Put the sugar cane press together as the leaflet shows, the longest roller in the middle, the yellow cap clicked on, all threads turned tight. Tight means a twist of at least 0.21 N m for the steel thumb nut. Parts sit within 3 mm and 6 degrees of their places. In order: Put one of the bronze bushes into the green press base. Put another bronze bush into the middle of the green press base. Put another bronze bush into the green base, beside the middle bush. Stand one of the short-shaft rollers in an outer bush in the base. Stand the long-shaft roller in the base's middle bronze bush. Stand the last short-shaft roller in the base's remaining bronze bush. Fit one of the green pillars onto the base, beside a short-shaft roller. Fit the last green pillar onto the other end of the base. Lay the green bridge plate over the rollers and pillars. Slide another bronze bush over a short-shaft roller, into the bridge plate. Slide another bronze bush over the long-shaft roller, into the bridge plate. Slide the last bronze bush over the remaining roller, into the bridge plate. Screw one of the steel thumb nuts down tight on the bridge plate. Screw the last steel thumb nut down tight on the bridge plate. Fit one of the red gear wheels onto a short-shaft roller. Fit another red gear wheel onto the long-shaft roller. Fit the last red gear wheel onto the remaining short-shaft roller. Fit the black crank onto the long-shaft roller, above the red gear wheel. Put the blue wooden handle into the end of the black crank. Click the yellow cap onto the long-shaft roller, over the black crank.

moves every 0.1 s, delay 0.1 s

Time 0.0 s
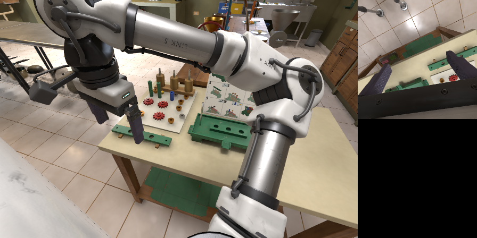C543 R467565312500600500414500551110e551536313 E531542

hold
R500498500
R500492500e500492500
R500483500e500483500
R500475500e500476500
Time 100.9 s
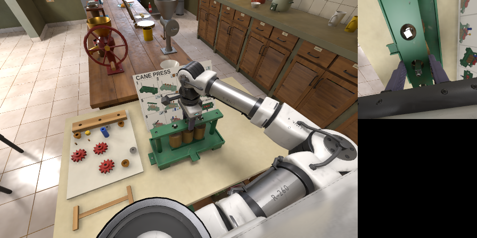C549 R511623351500600500462500593043e575570287 E478549

R500502500
R500502499
R500502499
R500502500
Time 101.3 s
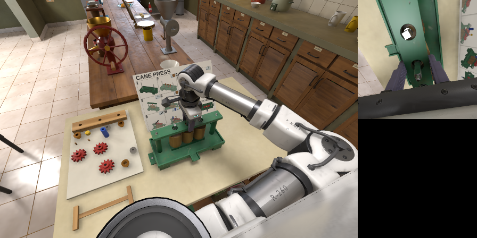C549 R511625351500600500462500593043e575571287 E478549

R500502500
R500502500
R500501500
R500499500
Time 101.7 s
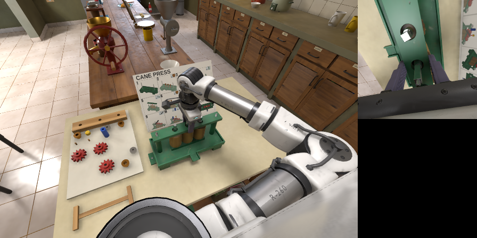C549 R511628351500600500462500593043e575572287 E478549

hold
hold
hold
R500496500500500500500
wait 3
R500500499500500500510
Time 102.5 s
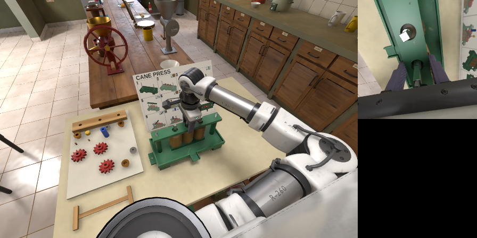C549 R511628351499600499462500593043e575573287 E478549

hold
hold
hold
hold
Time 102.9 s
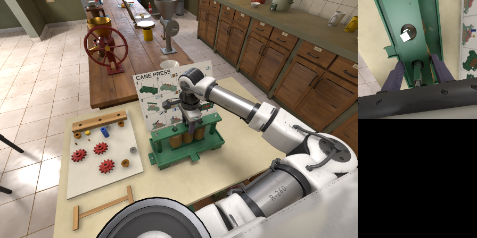C549 R511628351499600500462500593053e575573287 E478549

R500500500
R500496500
R500485500501500499500
R498472500501501499500
R493460498500502499500
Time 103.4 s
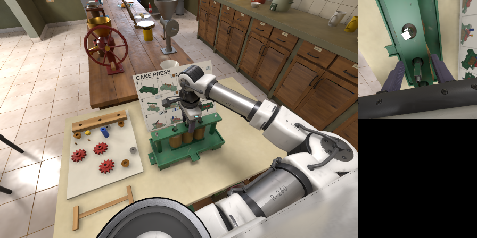C549 R511624351500600500462500593053e575572287 E478549

R483462494500504500500
R465479487500508500500
R451498482500512500500
R445508480499514500500
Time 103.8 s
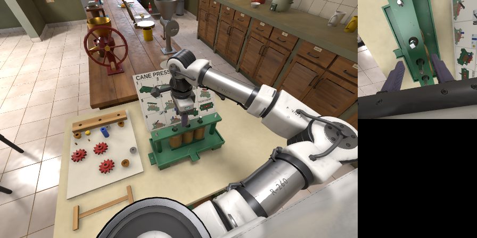C549 R501613348500600500470500595053e572564291 E478549

R446511480499514500500
R446513480500514501500
R447517480500514501500e472504533
R449521481500514501500
